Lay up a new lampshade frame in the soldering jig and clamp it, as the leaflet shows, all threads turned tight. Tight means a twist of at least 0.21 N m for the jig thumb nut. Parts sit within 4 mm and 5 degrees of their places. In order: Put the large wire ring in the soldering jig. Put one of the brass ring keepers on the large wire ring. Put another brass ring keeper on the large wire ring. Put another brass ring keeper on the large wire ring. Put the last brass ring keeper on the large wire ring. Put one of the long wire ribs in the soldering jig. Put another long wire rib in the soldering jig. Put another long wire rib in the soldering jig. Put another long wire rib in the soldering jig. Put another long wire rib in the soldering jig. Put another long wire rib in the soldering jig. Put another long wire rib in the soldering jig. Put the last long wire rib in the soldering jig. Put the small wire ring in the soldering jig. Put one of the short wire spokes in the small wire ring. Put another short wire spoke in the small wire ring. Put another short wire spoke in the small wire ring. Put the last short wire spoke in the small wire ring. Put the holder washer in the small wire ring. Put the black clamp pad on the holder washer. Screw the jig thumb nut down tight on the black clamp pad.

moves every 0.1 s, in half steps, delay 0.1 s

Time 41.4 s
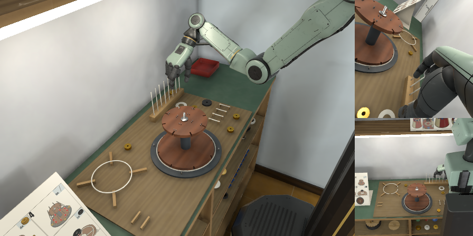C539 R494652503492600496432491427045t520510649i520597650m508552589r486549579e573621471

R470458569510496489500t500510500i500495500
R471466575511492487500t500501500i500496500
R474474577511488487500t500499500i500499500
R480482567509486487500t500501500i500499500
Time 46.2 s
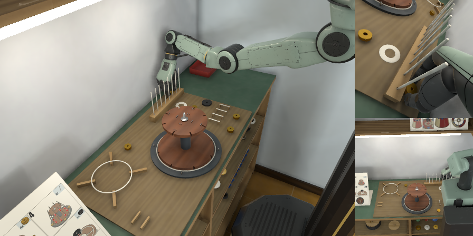C539 R486688532510599510446514417011t520535648i521578649m508553583r487548574e551625493

Rm500500496r500501497
R500498500m500500496r500501497e500492500
R500488500e500482500
R500474500m500501497r500501497e500472500
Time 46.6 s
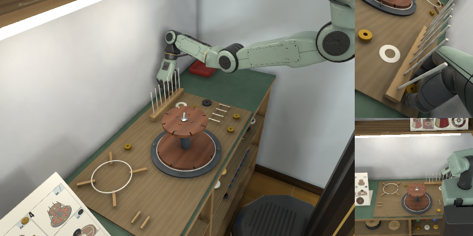C539 R486687532510599510446514417011t520536648i521578650m508553578r487549570e551623493

R502464500e500462500
R502454500e500456502
R500446500r500502499e500454500
R500442500e500456500
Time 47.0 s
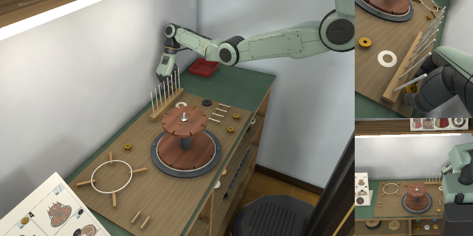C539 R486677532510599510446514417011t520536648i521578650m508554576r487551568e551614493

R500450500e500456500
R500454500e500454502
R500454500e499454502
R500458500e500456500
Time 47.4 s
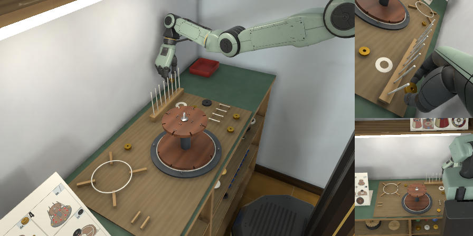C539 R486666532510599510446514417011t520536648i521578650m508554576r487552568e551605493

R500458498e500456500
R500456498e500456500
R500456500e500456500
R502458500e500456502
